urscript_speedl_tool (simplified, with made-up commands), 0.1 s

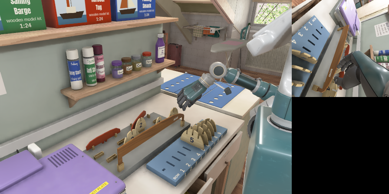R 197 482 924, -21 89 40, -83 6 -56, 24, tips 15 28 125, 21 67 126, 4 66 125, -12 67 121, -28 69 110. Base. Camera 686, 0 42 91, 100 0 0

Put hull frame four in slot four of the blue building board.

speedl(in_tool([-0.079, -0.004, 0.044, 0.39, 0.03, 0.63]), a=5)
rq_move(189)
set_thumb([0.000, 0.000, 0.000])
set_index([0.000, 0.000, 0.000])
set_middle([0.000, 0.000, 0.000])
set_ring([0.000, 0.000, 0.000])
set_little([0.000, 0.000, 0.000])
set_base([0.000, 0.000, 0.00])
